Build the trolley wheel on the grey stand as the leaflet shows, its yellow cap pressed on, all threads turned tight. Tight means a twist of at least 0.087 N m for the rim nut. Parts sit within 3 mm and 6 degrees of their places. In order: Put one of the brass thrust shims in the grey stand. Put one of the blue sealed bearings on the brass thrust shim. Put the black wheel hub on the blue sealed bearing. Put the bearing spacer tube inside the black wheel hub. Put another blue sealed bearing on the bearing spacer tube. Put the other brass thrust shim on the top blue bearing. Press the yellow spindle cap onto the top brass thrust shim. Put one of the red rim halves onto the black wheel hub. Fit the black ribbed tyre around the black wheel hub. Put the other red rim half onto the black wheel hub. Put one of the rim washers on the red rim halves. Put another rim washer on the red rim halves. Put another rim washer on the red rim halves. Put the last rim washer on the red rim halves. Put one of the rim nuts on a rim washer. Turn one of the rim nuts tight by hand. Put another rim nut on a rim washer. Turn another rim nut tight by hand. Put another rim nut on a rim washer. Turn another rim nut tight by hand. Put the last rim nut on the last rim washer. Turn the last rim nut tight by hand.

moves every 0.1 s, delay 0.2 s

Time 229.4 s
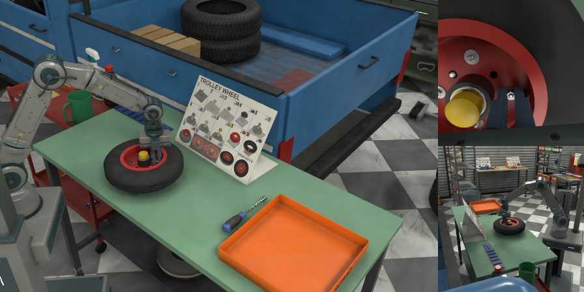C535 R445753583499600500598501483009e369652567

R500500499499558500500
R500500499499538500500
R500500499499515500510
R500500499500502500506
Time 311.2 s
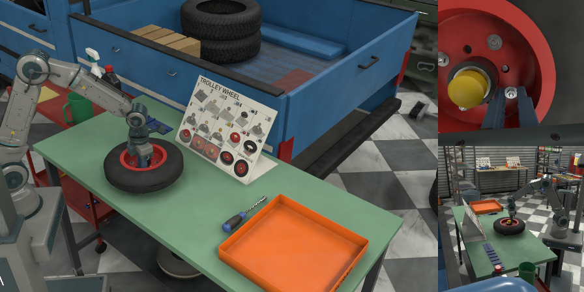C535 R433752570499600500570500429015e360645562

R500498500500457500500
R500498500500460500500
R500499500500474500500
hold
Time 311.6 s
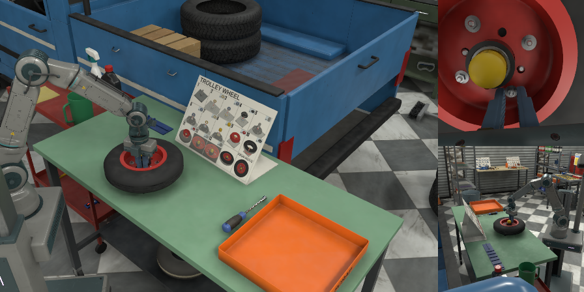C535 R433751570499600499599501486015e360645559

R500500500
R500500500500500500500
hold
R500499500
R500493500e498498495
R500485500
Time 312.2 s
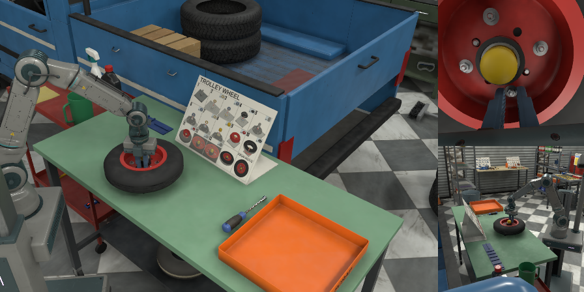C535 R433751570499600499599501490015e360645559

R500473499
R500464500
R500458500
R500457500500500500540
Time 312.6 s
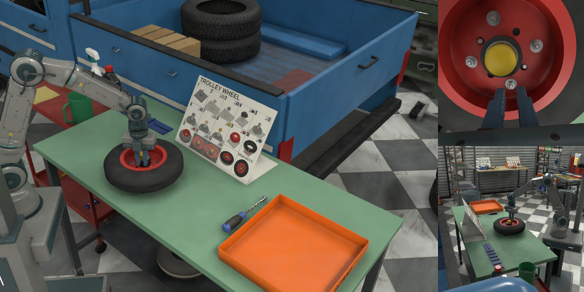C535 R433741570499600499599501489015e356643556

R500457500500500500540
R500457500500500500540
R499461500500500501540
R500465500500500501540
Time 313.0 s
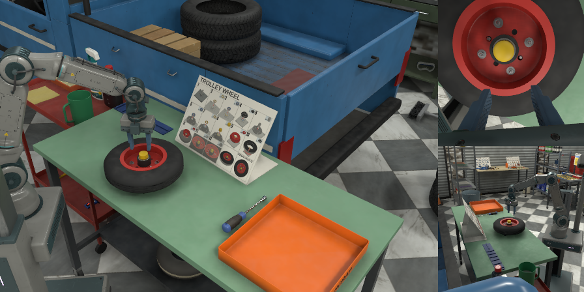C535 R433722570500600500599500489075e351640553

R500475500500500500520
R500484500
R500493500
hold
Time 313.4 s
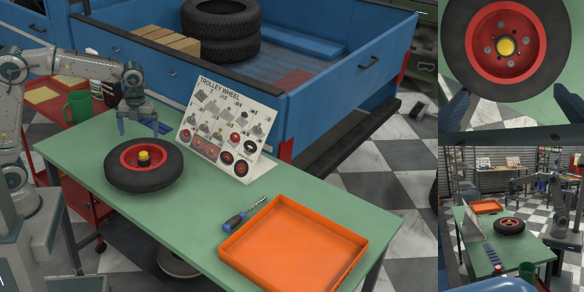C535 R433712570500600500599500489110e348640552

hold
hold
hold
hold
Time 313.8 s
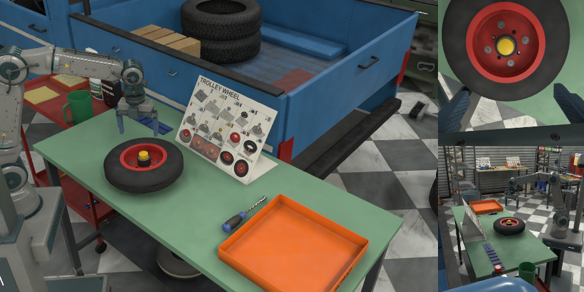C535 R433712570500600500599500489110e349640552

hold
hold
hold
hold
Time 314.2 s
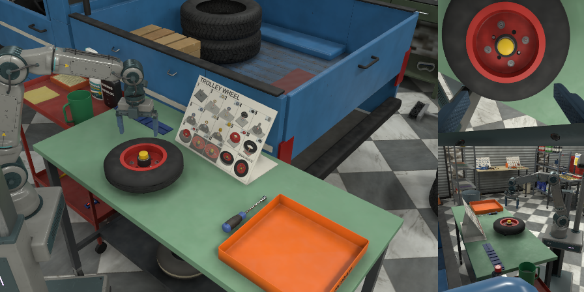C535 R433712570499600500599500489110e349640552

hold
